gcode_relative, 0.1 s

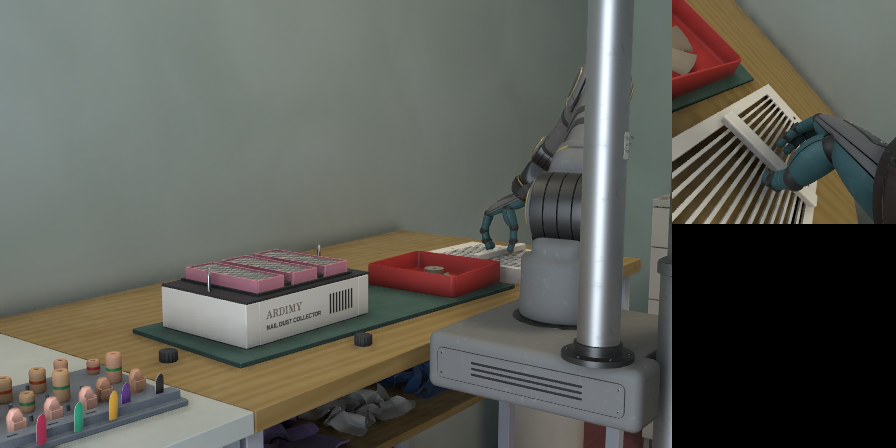R 401 -413 50, 0 0 -100, 100 -7 0, 36, tips 13 14 105, 18 63 105, 3 63 105. Base. Camera -517 1225 385, 63 -76 -15, -77 -63 -1

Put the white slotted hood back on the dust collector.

G91 G1 X0.2 Y-0.6 Z-0.2 A0.0 B0.0 C0.0 S30.5
M100 (thumb) 0.0 1.5 0.0
M100 (index) 0.0 -1.0 0.0
M100 (middle) 0.0 -2.2 0.0
